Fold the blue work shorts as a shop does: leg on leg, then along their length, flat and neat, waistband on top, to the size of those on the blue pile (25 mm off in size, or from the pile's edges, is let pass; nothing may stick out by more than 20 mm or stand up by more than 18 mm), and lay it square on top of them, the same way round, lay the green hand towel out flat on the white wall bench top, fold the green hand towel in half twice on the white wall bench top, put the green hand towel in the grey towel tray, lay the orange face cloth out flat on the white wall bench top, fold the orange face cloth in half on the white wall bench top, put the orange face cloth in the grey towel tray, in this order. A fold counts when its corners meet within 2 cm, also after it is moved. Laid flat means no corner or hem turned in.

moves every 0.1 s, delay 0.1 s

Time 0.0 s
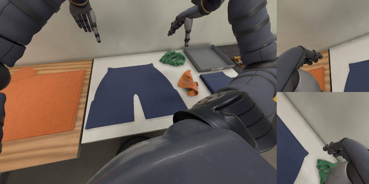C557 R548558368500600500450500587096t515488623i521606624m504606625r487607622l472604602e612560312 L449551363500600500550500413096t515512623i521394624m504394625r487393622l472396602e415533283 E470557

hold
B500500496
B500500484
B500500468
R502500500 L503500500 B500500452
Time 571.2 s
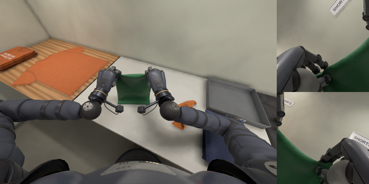C551 R512582343484553583479416549001t518545622i519563628m505558627r487549622l472551610e601604280 L471582344515553584480584450001t520456622i527439627m503442625r487448622l473447609e379570283 E500552

R500513517499501499500 L500513517
R500513517498500500500 L499513516499500500500
R499512516498500500500e500497503 L499512515498500500500
R500513515 L499512515
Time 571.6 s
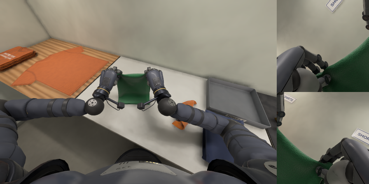C551 R512588350485555582479417552001t518545622i519563628m505558627r487549622l472551610e601604280 L471588351515555582480583448001t520456622i527439627m503442625r487448622l473447609e380571284 E500552

R500513515499500500500 L499513515499500500500
R500514515498500500500 L500514515498500500500e503500505
R500513515497500500500 L500513515497500500500
R500513515497500500500 L500513515497500500500
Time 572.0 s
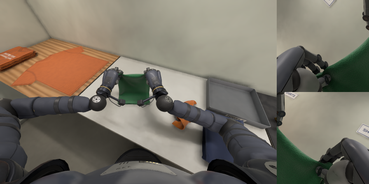C551 R512594357485557581479419554001t518545622i519563628m505558627r487549622l472551610e600604281 L471594358515557581480582446001t520456622i527439627m503442625r487448622l473447609e381572286 E500552

R500513515497500500500 L500513515497500500500
R500513515496500500500 L500513515496500500500
R501513515496500500500 L500513515496500500500
R500514514496500501500e498497506 L500514514496500500500
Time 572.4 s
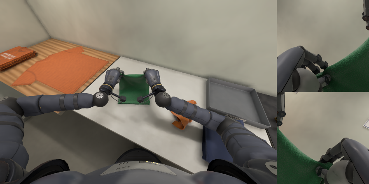C551 R512600363485562577478422558001t518545622i519563627m505558627r488549622l472551610e599604282 L471600364515561577480579442001t520456622i527439627m503442625r487448622l473447609e383573288 E500552

R500515512495501501500e498497505 L500516512494500500500
R500517509494500500500e497499503 L499517509493500500500
R500518505493500500500 L499517505493500500500
R501518502492500500500 L500518501493500500500
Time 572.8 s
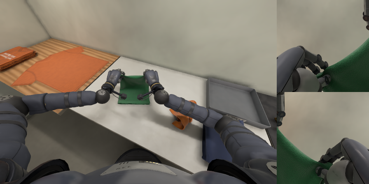C551 R511608367484568572479427565001t518545622i519562627m505558627r488549622l472551610e598603283 L471608368515569571480573434001t520457622i527439627m503442625r487448622l473447609e385574289 E500552

R501517496493500500500 L500516496493500500500e501498502
R501514490494500499500 L500514491494500500500
R500511485495500500500 L500511486495500500500
R500509483496500500500 L499509482496500501500
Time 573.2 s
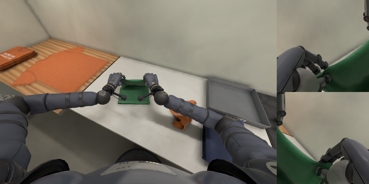C551 R512614363484575565479433572001t518544622i519562627m505558627r488549622l472551610e598604282 L471614365515575565480567428001t520457622i527439627m503442625r487448622l473447609e385574289 E500552

R500508482497500500500 L499508481497500501500
R500508481497500500500 L500508481498500500500
R500508481e504502493 L500508481498500500500
R501507482498501500500 L500507482498500500500
